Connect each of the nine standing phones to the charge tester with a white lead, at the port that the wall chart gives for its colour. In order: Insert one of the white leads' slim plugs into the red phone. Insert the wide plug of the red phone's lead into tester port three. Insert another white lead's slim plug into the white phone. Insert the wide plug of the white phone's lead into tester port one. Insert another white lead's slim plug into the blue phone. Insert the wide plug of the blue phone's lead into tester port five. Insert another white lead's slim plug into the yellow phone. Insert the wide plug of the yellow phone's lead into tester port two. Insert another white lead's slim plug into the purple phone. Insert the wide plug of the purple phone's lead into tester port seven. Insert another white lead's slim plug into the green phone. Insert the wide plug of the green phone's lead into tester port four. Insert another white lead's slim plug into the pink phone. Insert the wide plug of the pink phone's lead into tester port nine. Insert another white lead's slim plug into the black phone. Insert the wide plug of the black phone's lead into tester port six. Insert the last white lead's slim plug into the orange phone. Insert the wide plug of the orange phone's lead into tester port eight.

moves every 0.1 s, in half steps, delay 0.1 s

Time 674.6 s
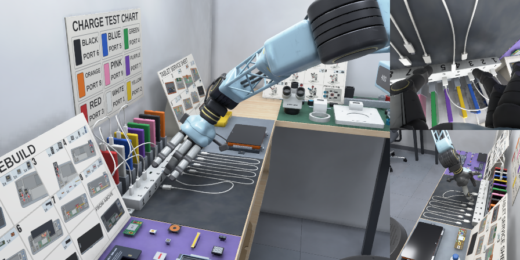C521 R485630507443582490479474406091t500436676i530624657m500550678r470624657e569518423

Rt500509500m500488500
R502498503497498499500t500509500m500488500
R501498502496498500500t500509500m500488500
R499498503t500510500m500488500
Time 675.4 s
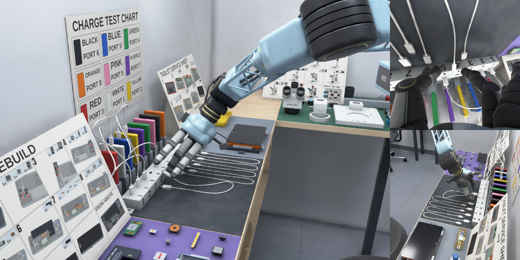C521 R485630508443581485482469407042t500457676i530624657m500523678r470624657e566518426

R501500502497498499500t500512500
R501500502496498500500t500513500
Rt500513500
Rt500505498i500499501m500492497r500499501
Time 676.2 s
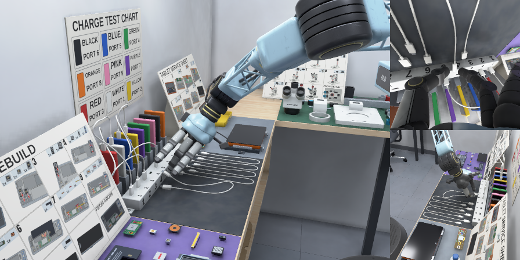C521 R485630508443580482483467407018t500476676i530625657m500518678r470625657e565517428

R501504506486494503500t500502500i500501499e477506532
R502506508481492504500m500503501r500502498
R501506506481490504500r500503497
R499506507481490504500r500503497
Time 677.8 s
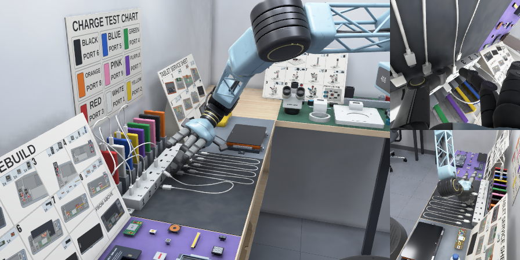C521 R486633511445560442504433426017t500479676i530623659m500519678r470625657e547524460

hold
Rt500504500
hold
Rt500504500
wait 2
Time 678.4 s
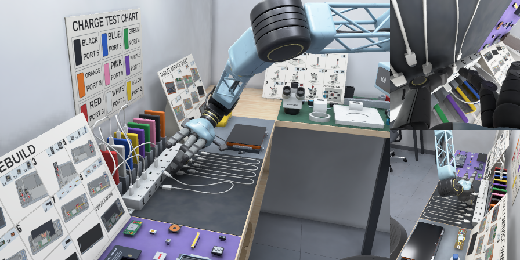C521 R486633511445560442504433426012t500483676i530623659m500519678r470625657e547524460

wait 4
R495506496501506502500
R491512492503510505500
R489514488502508503500
R490512490
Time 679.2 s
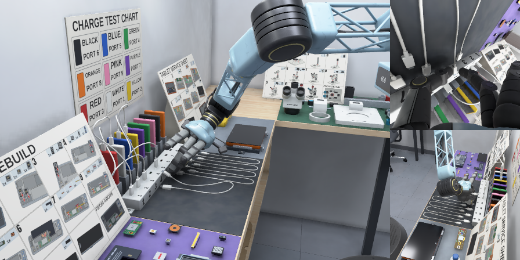C521 R485634510442560445502433426012t500483676i530623659m500519678r470625657e548524459

R489510493
R492508493
R495506496
R496504498
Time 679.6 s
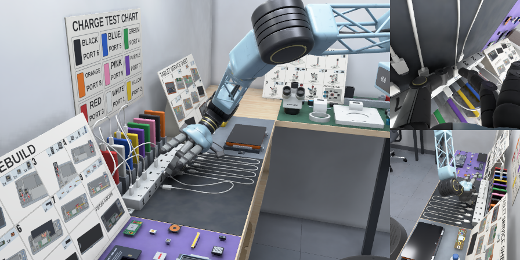C521 R483636509441560446501433425012t500483676i530623659m500519678r470625657e548525458

hold
R499500498
hold
hold
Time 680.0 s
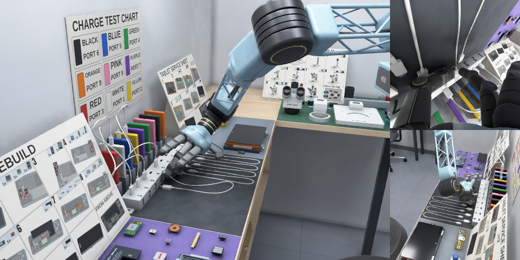C521 R482637508441560446501433425012t500483676i530623659m500519678r470625657e548525458

hold
Rt500503500i500502498m500496500
Rt500505500m500495500
Rm500495500
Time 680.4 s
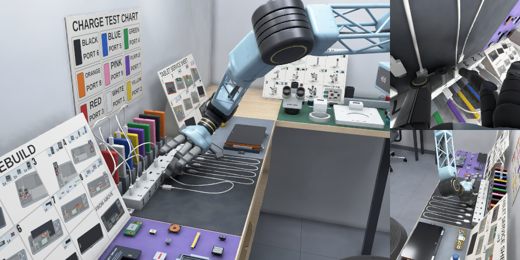C521 R482637508441560446501433425012t500484676i530623659m500519678r470625657e548525458

Rt500508496i500501499m500487494r500497503
Rt500515492i500498502m500474487r500493506
Rt500521488i500494505m500465480r500493506
Ri500492506m500468481r500492506
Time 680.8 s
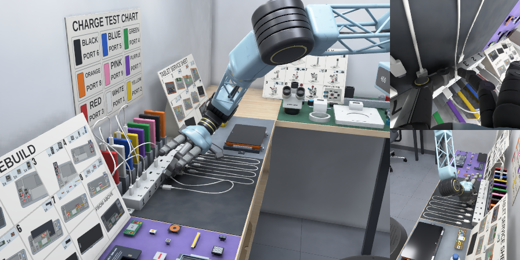C521 R482637508441560446501433425001t500489674i530621661m500513677r470623659e548525458

Rt500521489i500492506m500466481r500492506
Ri500494504r500492506
Rt500520490i500498501r500492505
Rr500492505
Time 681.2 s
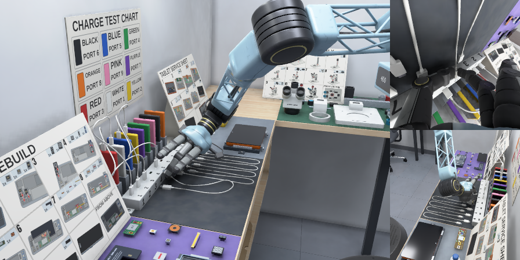C521 R482637508441560446501433425000t500490674i530608670m500513677r470613666e548525458

Ri500502499r500492505
R503498501r500492505
Rr500492504
R500496500
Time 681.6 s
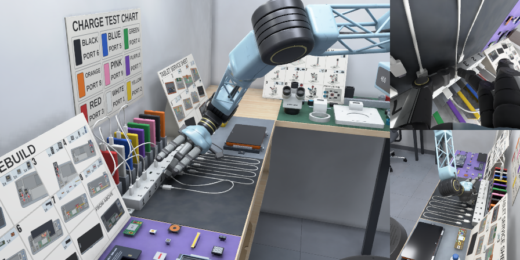C521 R482637508441560446501433425000t500490674i530605672m500513677r470604672e548525458

R500492500
R503484498r500496501
R508474498
R511464496e508476482
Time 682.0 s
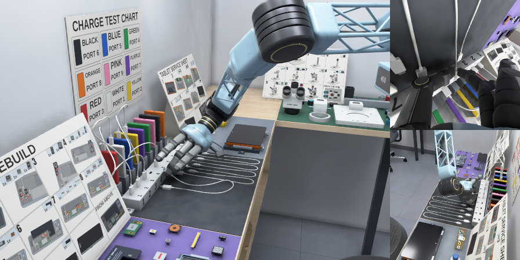C521 R483635508441560446501433425000t500490674i530607671m500513677r470597675e548524457

R516458496
R513466495
R506482499
R500496500500500500500
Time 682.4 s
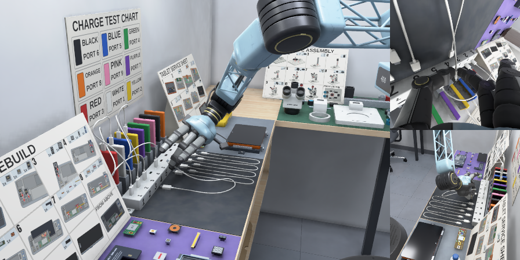C521 R486627507440560446501434425000t500490674i530607671m500513677r470594676e550518454

hold
hold
hold
R506478499491506484500
R511458499482512469500
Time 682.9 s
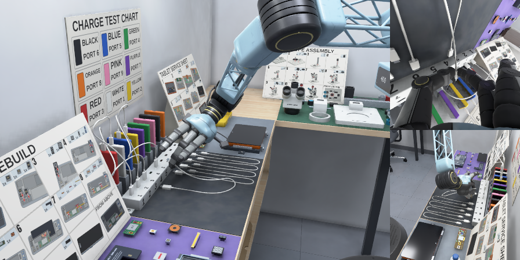C521 R486627507440560446501434425000t500490674i530607671m500513677r470594676e550518454

R510448501479516466500e504436511
R506454503479520466500e503448514
R504458502477524467500
R502458503477526472500
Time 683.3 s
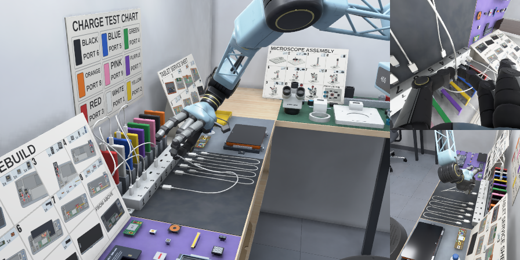C521 R488618507448565444476426437000t500490674i530607671m500513677r470594676e551506456

R498462505476528474500
R497466506477530476500
R496468505477532479500
R496470505476532482500e508460514
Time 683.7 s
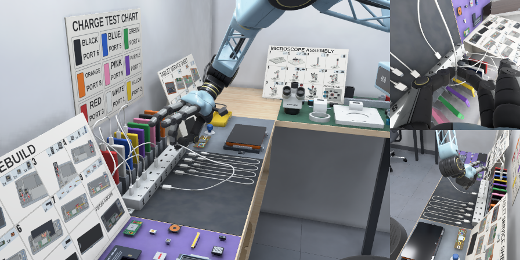C521 R488610508449565443450424458000t500490674i530607671m500513677r470594676e552494461

R495474507477532483500e506468515
R493476508476534486500e507466517
R492476507475534489500e506466519
R494478506474534490500e507466517
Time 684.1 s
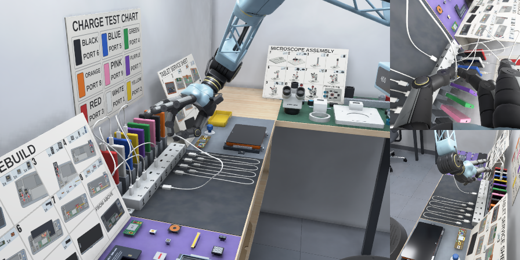C521 R486604509443561445433427487000t500490674i530607671m500513677r470594676e554486464

R492482507474536491500
R492484507473536492500
R491484505472534495500
R492486507473534497500
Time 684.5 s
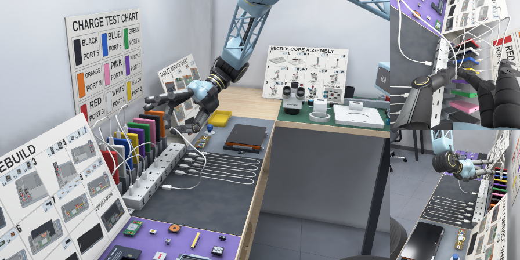C521 R484600511433555450429432520000t500490674i530607671m500513677r470594676e555479468

R491488505473534497500e507478512
R491488505472534500500e506482506
R490490503473536501500
R491490505473536501500
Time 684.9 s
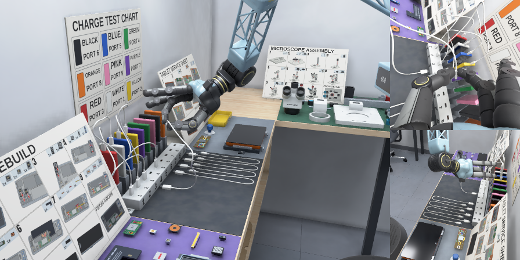C521 R482597512422547458437441551000t500490674i530607671m500513677r470594676e556474472

R491492505472534504500
R490494506472534507500
R489494504473534509500e500498504
R489494501474534510500e501500497
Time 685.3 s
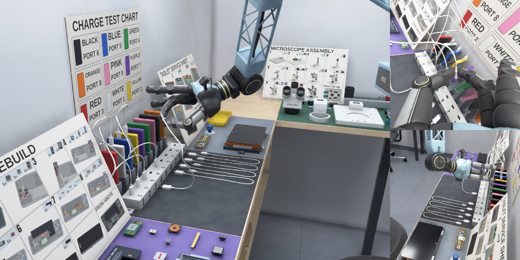C521 R480595514412537471455454576000t500490674i530607671m500513677r470594676e557471475

R491496500475534512500e499504498
R488498502473536513500e496506500
R488498502474536515500e495510498
R487500501476534518500e492516498
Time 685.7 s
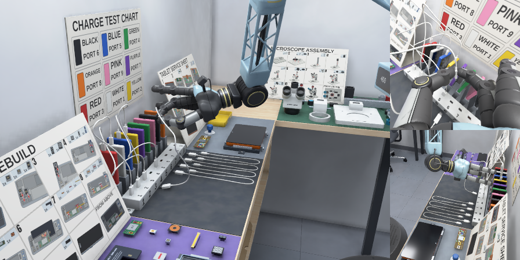C521 R477593515404526488480468593000t500490674i530607671m500513677r470594676e557471475

R487500501477534520500e492522493
R487500501480534521500
R487502498481534522500
R486502499480534525500
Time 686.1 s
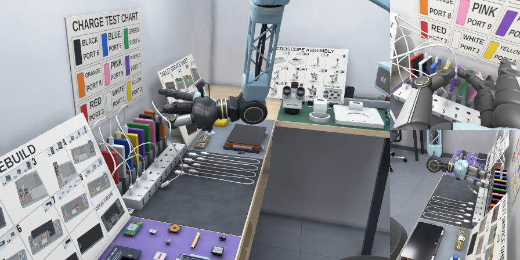C521 R474593516401512510508485599000t500490674i530607671m500513677r470594676e555475475

R486504499483532526500
R480504502484530525500
R453504510491520517500e487532501
R427502521e488522511
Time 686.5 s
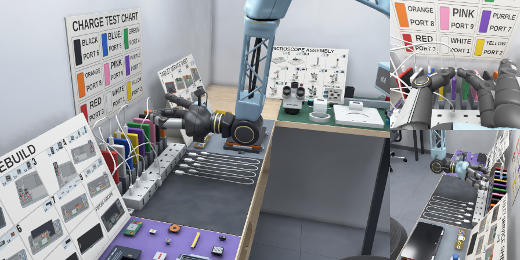C521 R471593516405497532532502595000t500490674i530607671m500513677r470594676e552483474

R428500520e491512517
R447498516e493508513
R465498508e497504506
R478500506
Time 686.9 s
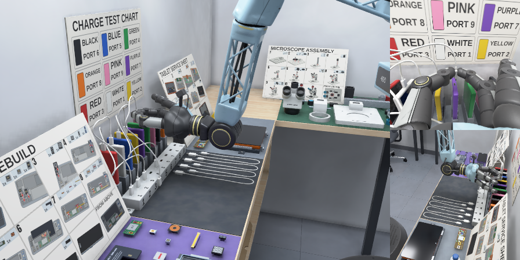C521 R457594520407495536536504593000t500490674i530607671m500513677r470594676e550487477

hold
hold
R500498500
hold
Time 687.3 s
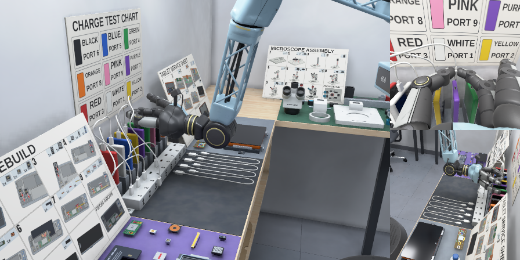C521 R454594521407495535535504594000t500490674i530607671m500513677r470594676e549487477

hold
Rm500466480r500495501
Ri500504497
Rr500494501
Rr500494501
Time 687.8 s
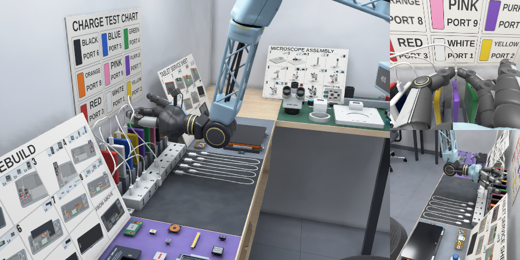C521 R454594521407495535535504594000t500490674i530608671m500513677r470590677e550487477

Ri500504497r500494501
Ri500505497r500494501
Rr500494501
Ri500504497r500494501
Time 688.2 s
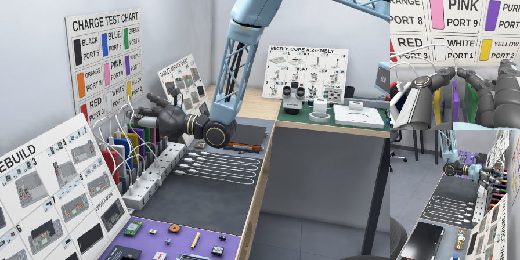C521 R454594521407495535535504594000t500490674i530609670m500513677r470583678e550487477

hold
hold
Ri500494504r500495500
Ri500494504
Ri500493504r500495500
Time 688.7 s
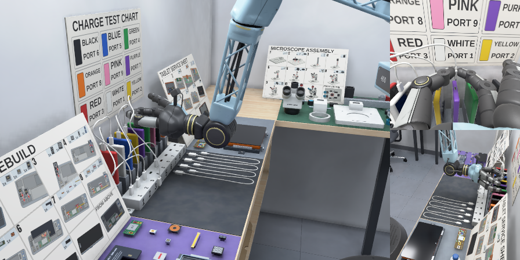C521 R454594521407495535535504594000t500490674i530611668m500513677r470577679e550487477

Rr500495500
Ri500497501r500495499
Ri500496502
Ri500495502
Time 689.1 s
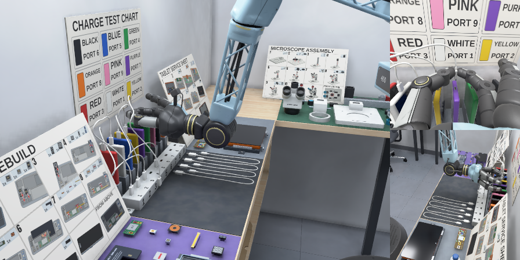C521 R454594521407495535535504594000t500490674i530603673m500513677r470569678e550487477

Ri500494502
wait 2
Ri500495501
Ri500493502
Ri500493502
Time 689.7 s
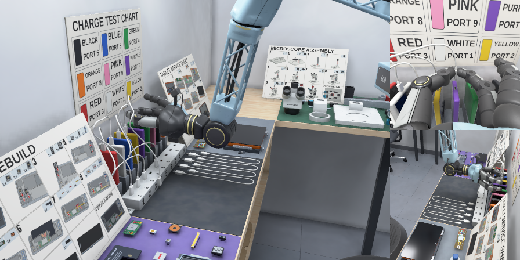C521 R454594521407495535535504594000t500490674i530595675m500513677r470569678e550487477

Ri500493502
Ri500493502
Ri500494501
Ri500495501
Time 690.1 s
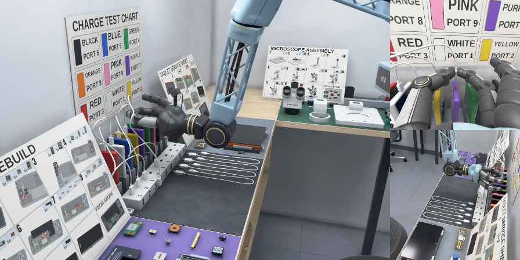C521 R454594521407495535535504594000t500490674i530586678m500513677r470569678e550487477

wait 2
Ri500495500
hold
Ri500495500
Ri500495500
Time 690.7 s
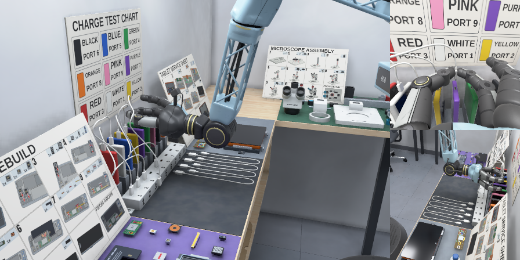C521 R454594521407495535535504594000t500490674i530578679m500513677r470569678e550487477

Ri500495500
Ri500495500
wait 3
R501508502496494498500
R501518502495486496500
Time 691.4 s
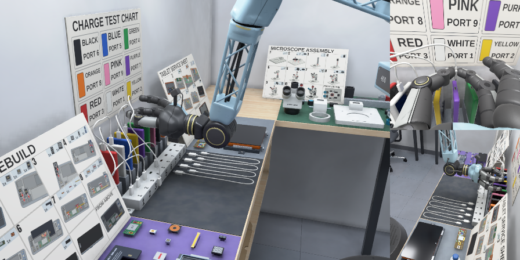C521 R454594521407495535535504594000t500490674i530571679m500513677r470569678e550487477

R500522504497482495500
R501520502497482495500
R500512500498488497500
R501504502
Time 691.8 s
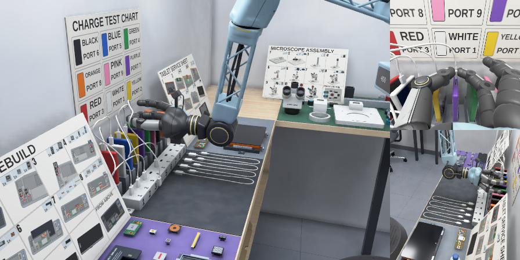C521 R454598521403499525525505597000t500490674i530571679m500513677r470569678e548488481

R501500502500498500500
hold
hold
hold
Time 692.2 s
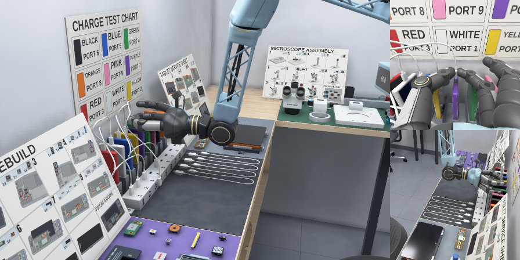C521 R454598521403500522522506597000t500490674i530571679m500513677r470568678e548489482

R502502499500510500500
R505506497500518500500
R504506495
R499506498500506500500
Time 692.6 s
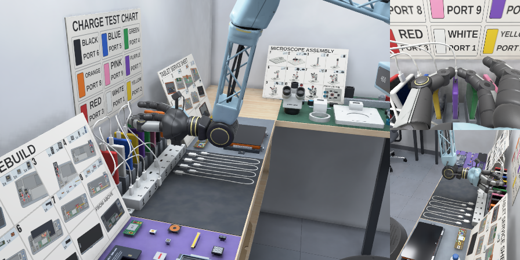C521 R455599521404500528528506596000t500490674i530571679m500513677r470568678e548489480

hold
hold
hold
hold
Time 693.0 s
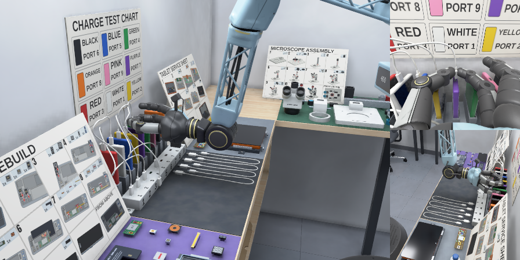C521 R454600521405500531531505595000t500490674i530571679m500513677r470568678e548490480

hold
R500502500
R497504499
R496504500
R496502500
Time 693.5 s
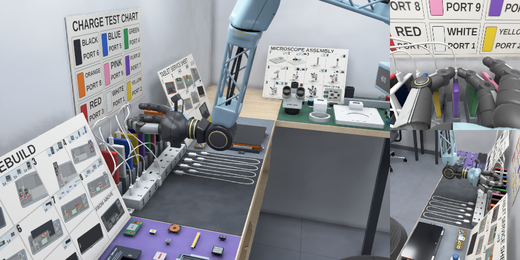C521 R454600521405500531531505595000t500490674i530571679m500513677r470568678e548490480

R498502501
R498502501
hold
hold
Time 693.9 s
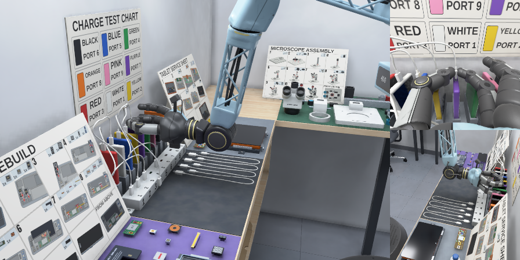C521 R454600521405500531531505595000t500490674i530571679m500513677r470568678e548491480

R500502500
R500504500
R500506500
R502506499
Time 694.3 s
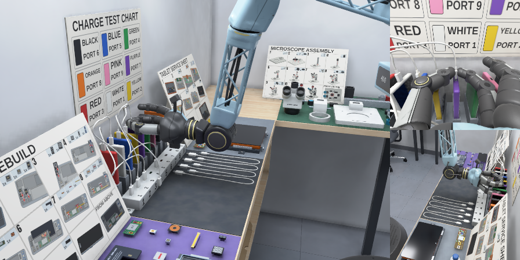C521 R454601521405500531531505595000t500490674i530571679m500513677r470568678e548491480

hold
hold
hold
hold
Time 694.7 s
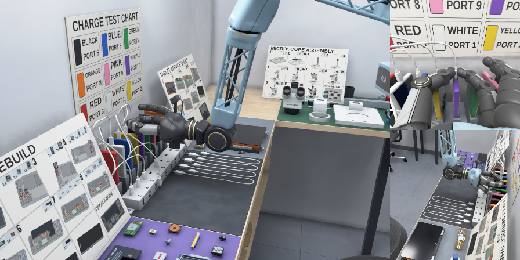C521 R454601521405499531531505595000t500490674i530571679m500513677r470568678e548491480

hold
R500510500
R500512500e499510494
R503516501
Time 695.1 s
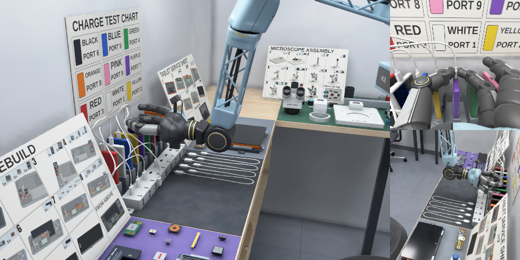C521 R454601521405499531531505595000t500490674i530571679m500513677r470568678e548491480

R502516499
R502516499
R500512500
hold
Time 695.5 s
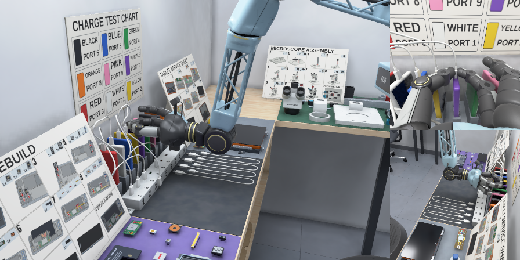C521 R454602521405499531531506595000t500490674i530571679m500513677r470568678e547493479

hold
hold
hold
R502506499
R502500499
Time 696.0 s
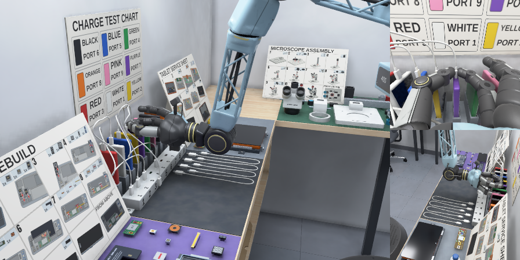C521 R454602521405499531531506595000t500490674i530571679m500513677r470568678e547493479

R500500500
hold
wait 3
Rt500493500i500498500m500507499
Rt500489500m500506499
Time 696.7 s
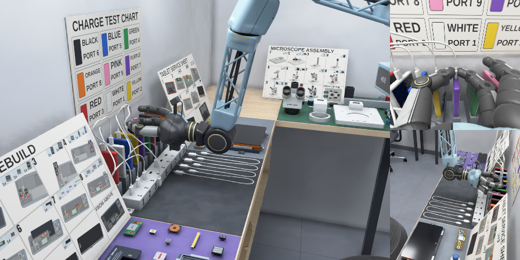C521 R454602521405500531531505595000t500490674i530571679m500513677r470568678e548492479

Rt500488499m500506499
Rt500490500m500507500
Rt500501500m500503501
Rt500505501m500500501
